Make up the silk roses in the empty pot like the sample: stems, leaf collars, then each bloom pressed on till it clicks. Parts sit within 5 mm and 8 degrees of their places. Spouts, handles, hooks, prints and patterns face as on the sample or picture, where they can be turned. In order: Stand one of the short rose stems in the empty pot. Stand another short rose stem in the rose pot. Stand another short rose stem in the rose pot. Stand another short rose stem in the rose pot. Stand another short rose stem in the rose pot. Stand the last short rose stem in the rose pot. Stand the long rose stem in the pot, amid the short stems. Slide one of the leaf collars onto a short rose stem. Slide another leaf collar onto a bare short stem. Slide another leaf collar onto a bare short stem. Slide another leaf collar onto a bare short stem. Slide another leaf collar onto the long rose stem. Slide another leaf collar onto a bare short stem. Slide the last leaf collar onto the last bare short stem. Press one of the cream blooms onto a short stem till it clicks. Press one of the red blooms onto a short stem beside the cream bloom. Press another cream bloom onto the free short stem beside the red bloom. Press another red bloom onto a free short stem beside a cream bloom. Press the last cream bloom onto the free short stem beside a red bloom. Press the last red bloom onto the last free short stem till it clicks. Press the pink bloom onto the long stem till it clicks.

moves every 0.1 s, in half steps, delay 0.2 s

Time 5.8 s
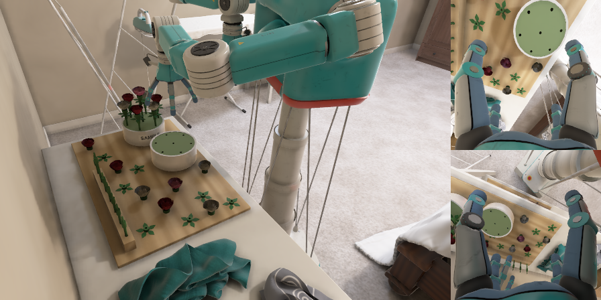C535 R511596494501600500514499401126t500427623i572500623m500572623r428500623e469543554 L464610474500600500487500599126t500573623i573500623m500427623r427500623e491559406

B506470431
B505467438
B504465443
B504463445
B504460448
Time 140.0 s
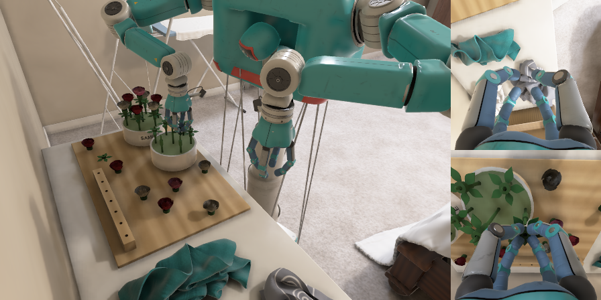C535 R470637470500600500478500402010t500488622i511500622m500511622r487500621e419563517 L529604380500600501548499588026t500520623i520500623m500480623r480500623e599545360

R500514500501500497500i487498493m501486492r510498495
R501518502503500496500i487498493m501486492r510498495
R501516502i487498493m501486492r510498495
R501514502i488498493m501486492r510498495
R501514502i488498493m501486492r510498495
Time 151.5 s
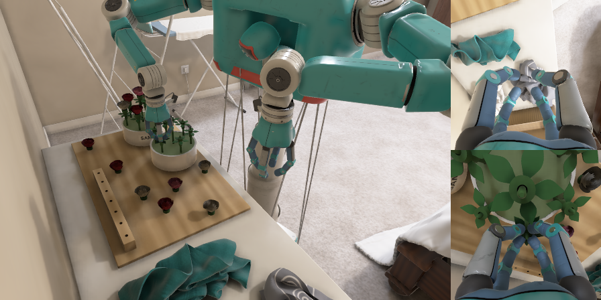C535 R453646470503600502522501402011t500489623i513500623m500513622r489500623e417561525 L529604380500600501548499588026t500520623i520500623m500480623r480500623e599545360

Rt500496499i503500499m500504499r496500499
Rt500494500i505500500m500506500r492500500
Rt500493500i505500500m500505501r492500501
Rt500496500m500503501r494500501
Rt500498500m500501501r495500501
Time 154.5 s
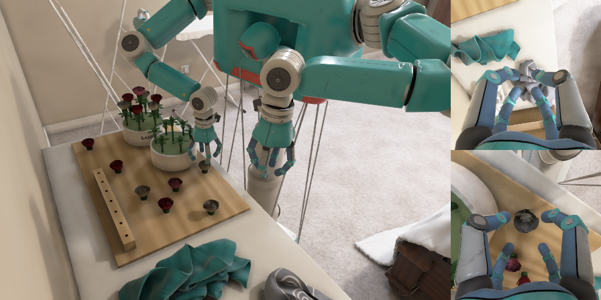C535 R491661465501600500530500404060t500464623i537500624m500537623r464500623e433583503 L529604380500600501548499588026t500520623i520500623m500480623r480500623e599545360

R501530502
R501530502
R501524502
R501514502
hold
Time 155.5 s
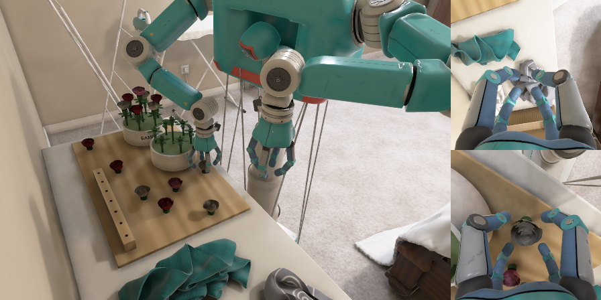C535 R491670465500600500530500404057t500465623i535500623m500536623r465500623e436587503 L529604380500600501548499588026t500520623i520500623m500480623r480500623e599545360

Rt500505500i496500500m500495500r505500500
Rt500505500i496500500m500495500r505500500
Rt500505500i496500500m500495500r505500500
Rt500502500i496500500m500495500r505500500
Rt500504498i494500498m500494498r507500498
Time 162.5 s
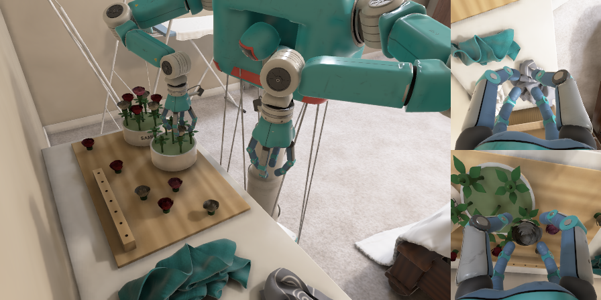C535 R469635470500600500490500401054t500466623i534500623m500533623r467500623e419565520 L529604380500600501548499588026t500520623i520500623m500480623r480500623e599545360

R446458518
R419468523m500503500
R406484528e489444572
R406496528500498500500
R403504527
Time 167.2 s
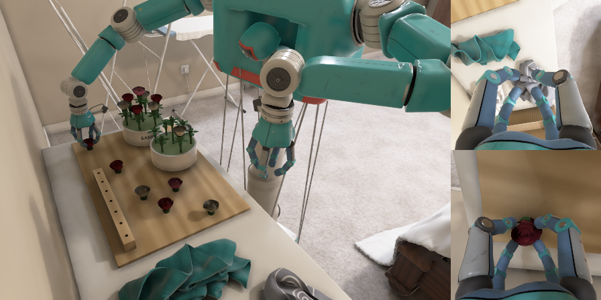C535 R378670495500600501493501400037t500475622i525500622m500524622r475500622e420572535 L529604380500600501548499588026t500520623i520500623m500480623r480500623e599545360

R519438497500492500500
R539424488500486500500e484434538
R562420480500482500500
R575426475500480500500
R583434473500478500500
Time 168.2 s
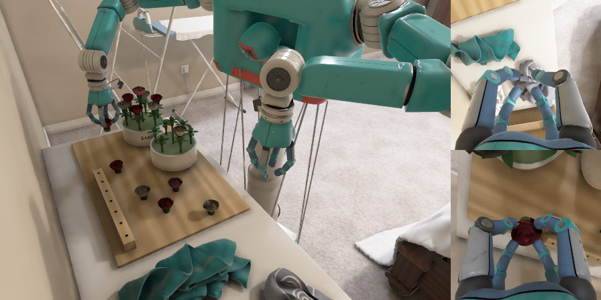C535 R408639485500600500523500403036t500475622i524500622m500524622r475500622e416549547 L529604380500600501548499588026t500520623i520500623m500480623r480500623e599545360

R598464467501474497500
R597468466501476497500
R600474466500478500500
R597480468500482500500
R590486469499484498500
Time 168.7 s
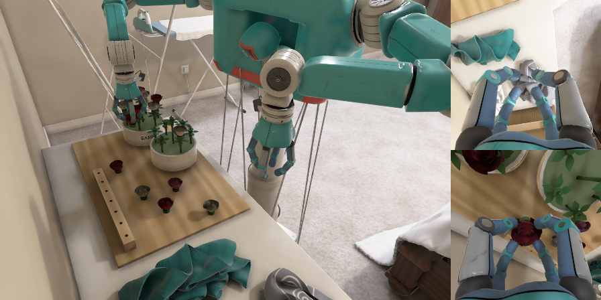C535 R431631477501600501544500410036t500475622i524500622m500524622r475500622e415547541 L529604380500600501548499588026t500520623i520500623m500480623r480500623e599545360

R572494477499488498500
R551500484500492500500
R527500492500496500500
hold
hold
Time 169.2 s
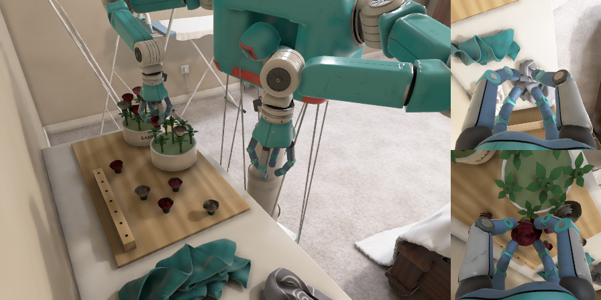C535 R453629470500600500556500417036t500475622i524500622m500524622r475500622e415553527 L529604380500600501548499588026t500520623i520500623m500480623r480500623e599545360

hold
hold
hold
R501500502
hold
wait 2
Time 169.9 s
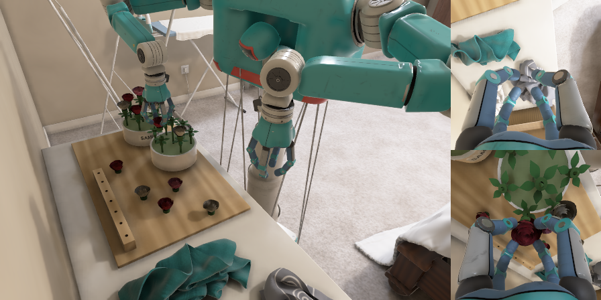C535 R454629469501600500556500417036t500475622i524500622m500524622r475500622e415553527 L529604380500600501548499588026t500520623i520500623m500480623r480500623e599545360

R501512502
R501524502
R503524501
R500518500
R501514502
R501512502
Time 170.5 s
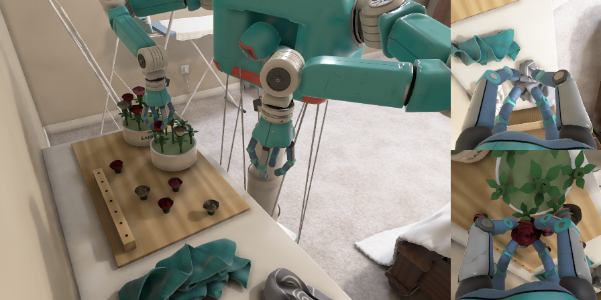C535 R454634469501600500556500417036t500475622i524500622m500524622r475500622e416556527 L529604380500600501548499588026t500520623i520500623m500480623r480500623e599545360

R501506502
hold
hold
R501504502
R501510502
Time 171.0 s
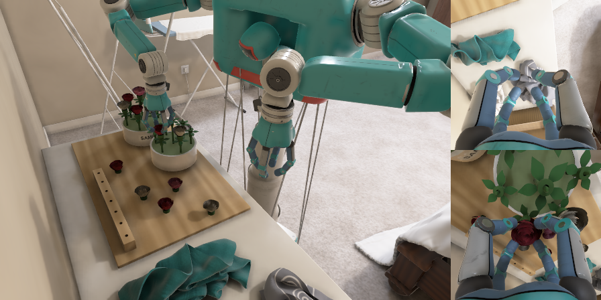C535 R454636469501600500556500417036t500475622i524500622m500524622r475500622e416557527 L529604380500600501548499588026t500520623i520500623m500480623r480500623e599545360

R503516501
R502520504
R500524504502500499500
R500528504
R500528504
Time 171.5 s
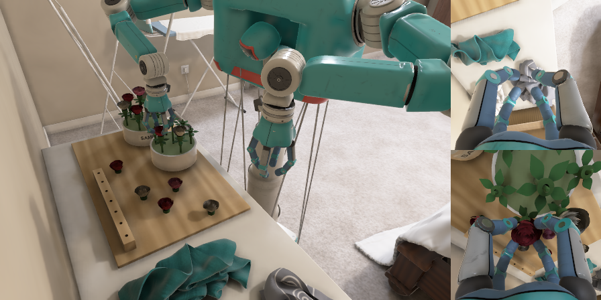C535 R454637469500600500556499417037t500475622i525500622m500525622r475500622e416558526 L529604380500600501548500588026t500520623i520500623m500480623r480500623e599545360

R498526505
R498512505
R499498507
R500488504
R501482502e496482497
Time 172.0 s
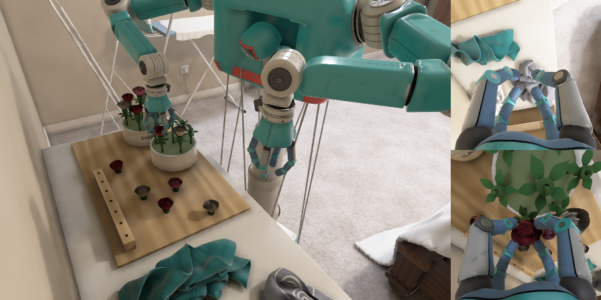C535 R454637469501600500556500417036t500475622i524500622m500524622r475500622e416558526 L529604380500600501548499588026t500520623i520500623m500480623r480500623e599545360

R503482501e498486496
hold
hold
hold
R501508502
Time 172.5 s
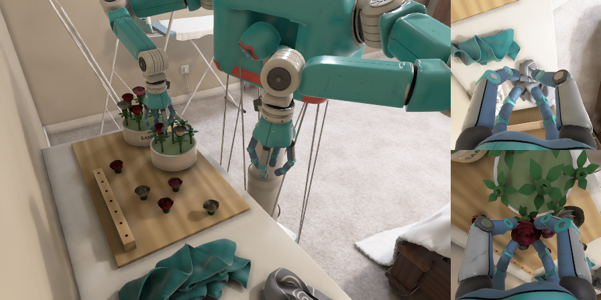C535 R454635470501600500556500417036t500475622i524500622m500524622r475500622e416556526 L529604380500600501548499588026t500520623i520500623m500480623r480500623e599545360

R501516502t500517492i475500487m500474486r525500487
Rt500506498i491500497m500491497r509500497
R501502502t500499500i501500500m500501500r499500500
Rt500498500i502500500m500502500r498500500
Rt500497500i503500500m500503500r498500500
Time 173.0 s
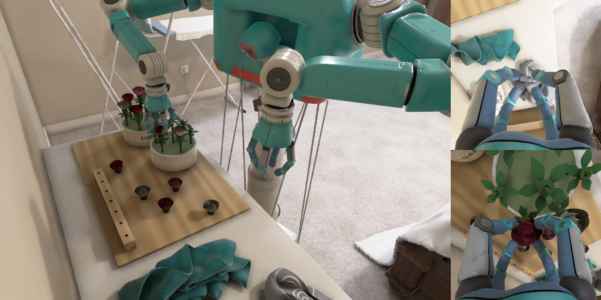C535 R454637470501600500556500417038t500474622i525500622m500525623r474500622e416558526 L529604380500600501548499588026t500520623i520500623m500480623r480500623e599545360

Rt500497500i503500500m500503500r497500500
Rt500494500i506500500m500507500r494500500
Rt500495501i506500501r494500501
Rt500497501m500504500r496500501
hold
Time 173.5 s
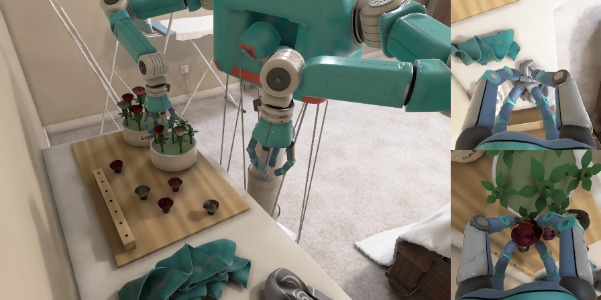C535 R454637470501600500556500417052t500467622i532500623m500532623r468500623e416558526 L529604380500600501548499588026t500520623i520500623m500480623r480500623e599545360

R501496502
R501488502
R502478499
R507462492500502500500
R516454480t500497500i503500500m500503500r497500500
R538468457500502500500
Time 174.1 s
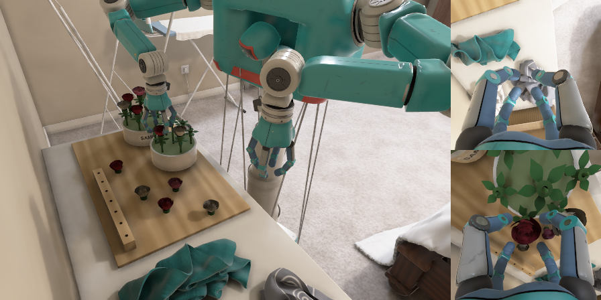C535 R454634469501600501556500417054t500466623i534500623m500533623r466500623e416556526 L529604380500600501548499588026t500520623i520500623m500480623r480500623e599545360

R557490433500504500500
R566514424500506500500
R565530422500506500500
R566542424500506500500
R563546427498506501500
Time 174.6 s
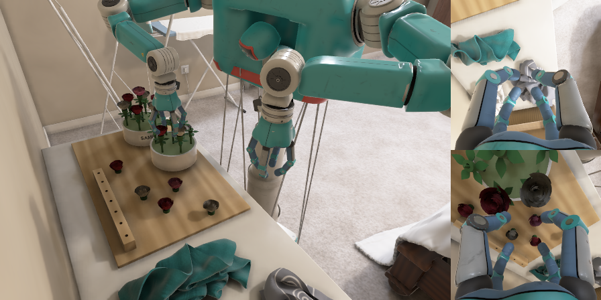C535 R467632454501600501553500415059t500464623i536500623m500536623r464500623e422562505 L529604380500600501548499588026t500520623i520500623m500480623r480500623e599545360

R561550428498506501500e558538423
R561552428498506501500
R559552429498506501500
R560556431500506500500
R556554436500504500500
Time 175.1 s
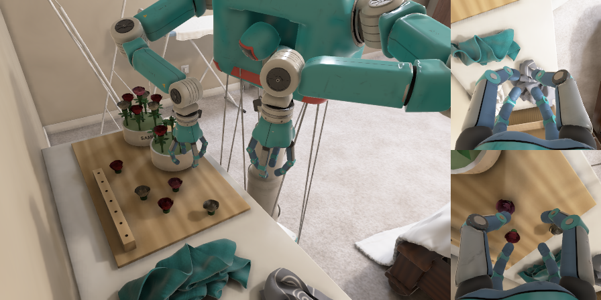C535 R484646433500600500548500412060t500464623i536500623m500536623r463500623e439573484 L529604380500600501548499588026t500520623i520500623m500480623r480500623e599545360

R552550440498504501500
R541542453
R529530469
R513514486
hold
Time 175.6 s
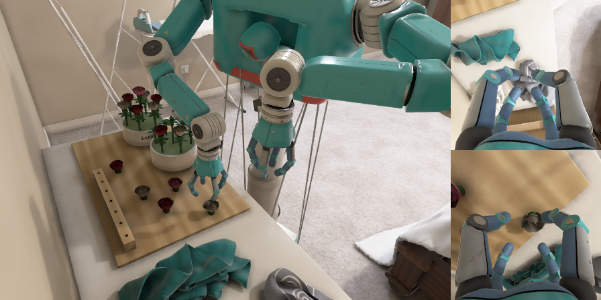C535 R497660418500600501545501411060t500464623i536500623m500536623r463500623e459581473 L529604380500600501548499588026t500520623i520500623m500480623r480500623e599545360

hold
hold
R500510500499502498500
R500524500
R500530500
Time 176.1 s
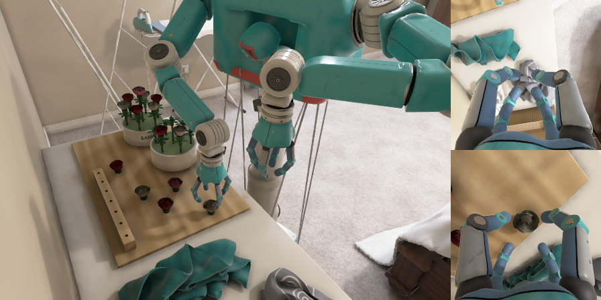C535 R498661416500600500545500411060t500464623i536500623m500536623r463500623e460582473 L529604380500600501548499588026t500520623i520500623m500480623r480500623e599545360

R501530502
R501522502
R501514502
R501506502
hold
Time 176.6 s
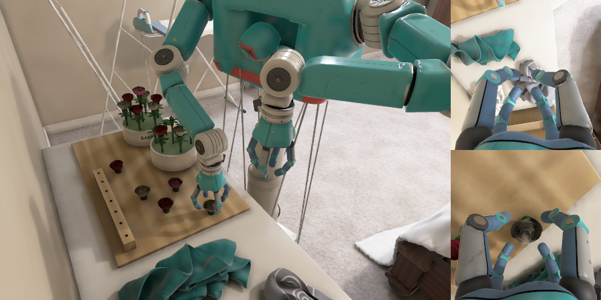C535 R498669416501600500544500410060t500464623i536500623m500536623r463500623e464585474 L529604380500600501548499588026t500520623i520500623m500480623r480500623e599545360

hold
Rt500504500i495500500m500496500r505500500
Rt500505500
Ri495500500m500495500r506500500
Rt500505500i495500500m500496500r506500500
Rt500505500i495500500m500496500r506500500
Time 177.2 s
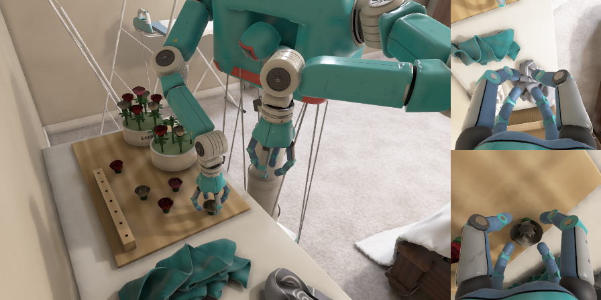C535 R498670416501600500544500410053t500467623i533500623m500533623r467500623e464586474 L529604380500600501548499588026t500520623i520500623m500480623r480500623e599545360

Rt500505500i495500500m500496500r506500500
Rt500505500i495500500m500496500r506500500
Rt500505500i499500499m500498500r501500499
Rt500504498i492500497m500494498r508500497
Rt500513494i478500491m500480492r522500490
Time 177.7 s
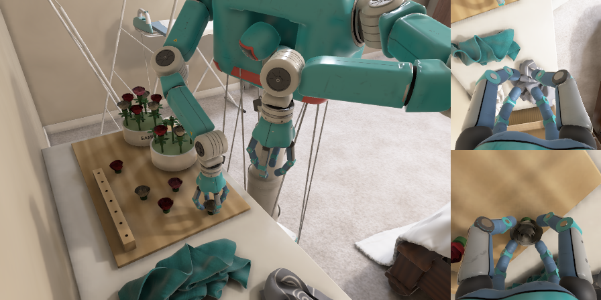C535 R498669416501600500544500410043t500473623i529500624m500529623r473500624e464586474 L529604380500600501548499588026t500520623i520500623m500480623r480500623e599545360

Rt500521489i468500483m500468483r533500482
Rt500523488i465500480m500466481r534500480
Rt500521489
R500492500
R499484503500502500500
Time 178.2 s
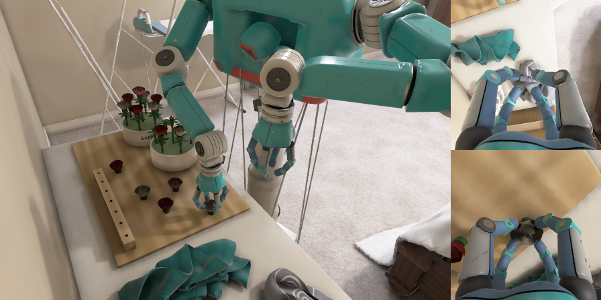C535 R498669416501600500544500410037t500477622i526500622m500527622r476500622e464586474 L529604380500600501548499588026t500520623i520500623m500480623r480500623e599545360

R492462511500506500500
R485442522500510500500e445472512
R470428541500514500500
R458422557500518500500
R451424565500522500500
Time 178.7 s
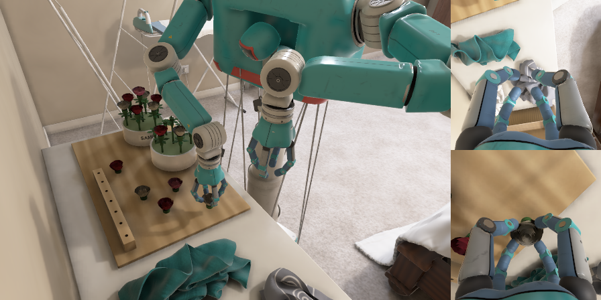C535 R495660420501600500539499408037t500477622i526500622m500527622r476500622e453580477 L529604380500600501548499588026t500520623i520500623m500480623r480500623e599545360

R450426568500524500500
R449430571502526499500
R448436571503526501500
R445440575503528501500e440462569
R443440576500528500500i467501481r532501481
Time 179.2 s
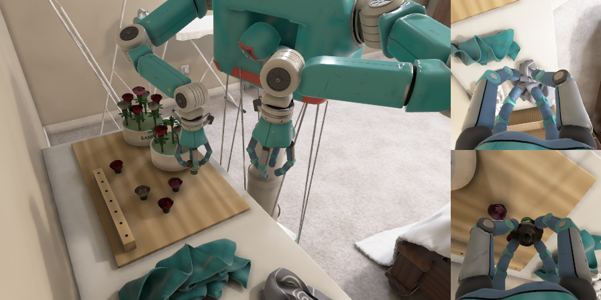C535 R481641438501600500518500402037t500477622i526500622m500527622r476500622e432572493 L529604380500600501548499588026t500520623i520500623m500480623r480500623e599545360

R443442576500528500500i467501481r532501481
R443448579502528499500i467501481r532501481
R443452579502526499500i467502481r532502481
R440456582501526502500i467502481m500467481r532502481
R438466583501526502500i467502481r532502481
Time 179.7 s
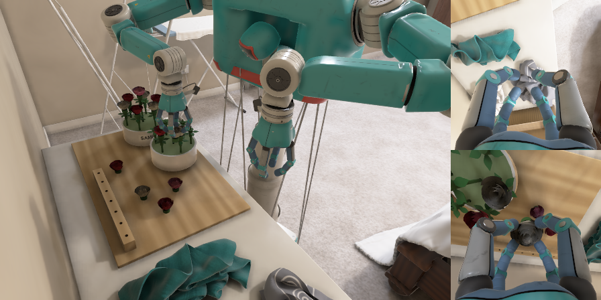C535 R465626458501600500491500400037t500477622i526500623m500527622r476500622e418561517 L529604380500600501548499588026t500520623i520500623m500480623r480500623e599545360

R436478584502524499500i467502481r532502481
R443502576500520500500i467502481r532502481
R452526567500516500500i467502481r532502481
R470538541502512499500i467502481r532502481
R485540519501508502500i467502481r532502481
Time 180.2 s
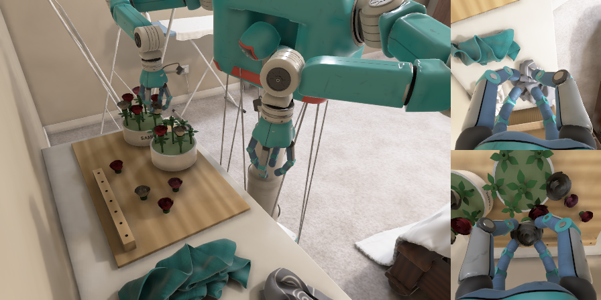C535 R449622480500600500469500405037t500477622i526500623m500527622r476500622e416552545 L529604380500600501548499588026t500520623i520500623m500480623r480500623e599545360

R497524504501504502500i467502481r532502481
R501508502i467502481r532502481
Ri467502481r532502481
Ri467503481r532503481
R500500500i467503481r532503481
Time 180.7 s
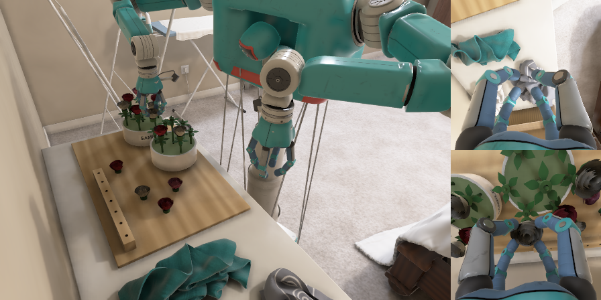C535 R445629484500600501464501407037t500477622i526500623m500527622r476500622e417554547 L529604380500600501548499588026t500520623i520500623m500480623r480500623e599545360

R501512502i467503481r532503481
R504526503499500498500i467503481r532503481
R504524503i467503481r532503481
R501516502i467503481r532503481
R500514500i467503481r532503481
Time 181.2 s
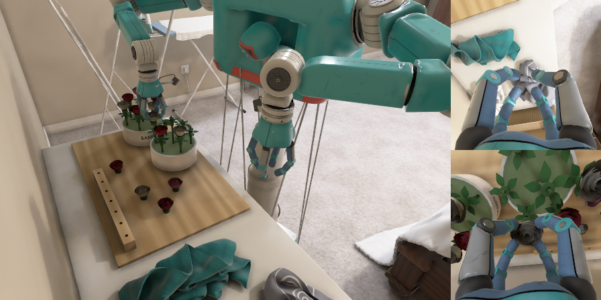C535 R446633484501600501464501407037t500477622i526500622m500527622r476500622e417556547 L529604380500600501548499588026t500520623i520500623m500480623r480500623e599545360

R501514502i467503480m501466480r532503481e500504496
Ri467503480m501466480r532503481
Ri467503480m501466480r532503481
Ri467503480m501466480r532503481
R502498499i467503480m501466480r532503481
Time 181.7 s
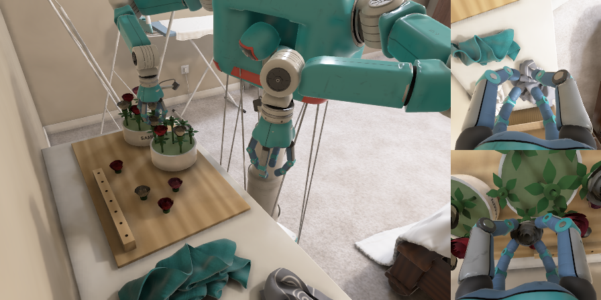C535 R446636484501600501464501407037t500477622i526500622m500527622r476500622e417558546 L529604380500600501548499588026t500520623i520500623m500480623r480500623e599545360

Rt500519490i467503480m501466480r532503481
Ri467503480m501466480r532503481
R500504500i467503480m501466480r532504481
R499510498i467504480m501466480r532504481
R499514498i467504480m501466480r532504481
R499522503i467504481m501466480r532504481
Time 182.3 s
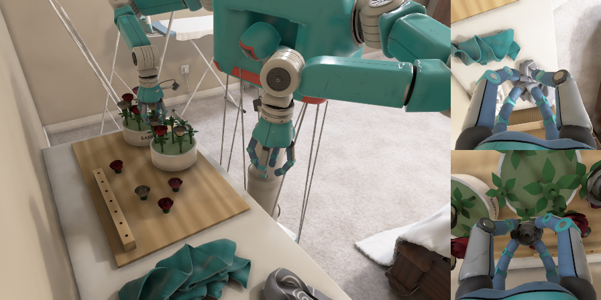C535 R445637483501600500464501407037t500477622i526500622m500527622r476500622e417558546 L529604380500600501548499588026t500520623i520500623m500480623r480500623e599545360

R499526503i467504481m501466480r532504481
R500528504t500520489m500467482
R500528504
R500526504
R500512504
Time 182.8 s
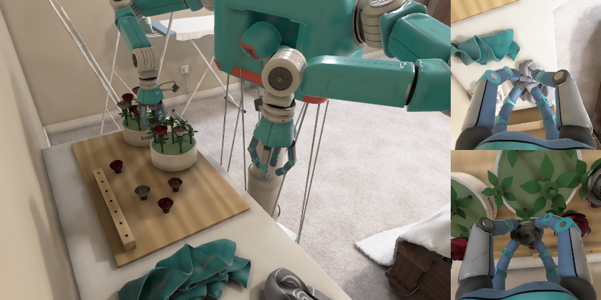C535 R445638483500600500465500407037t500477621i526500622m500527622r476500622e417559545 L529604380500600501548500588026t500520623i520500623m500480623r480500623e599545360

R499498507
R500488504
R502482504
R502482504
R501490502
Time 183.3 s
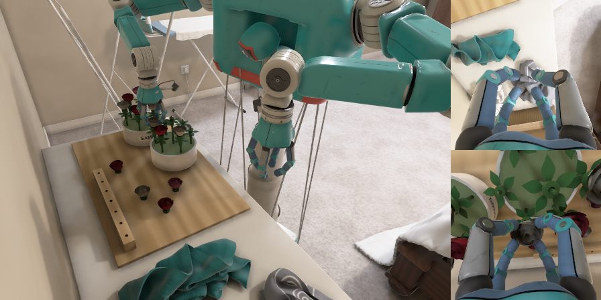C535 R445636483501600500464501407036t500478621i526500622m500527622r477500622e417558546 L528604380500600501548499588026t500520623i520500623m500480623r480500623e599545360

hold
hold
hold
R502508504
R502516504t500515493i474500487m500474488r525500487
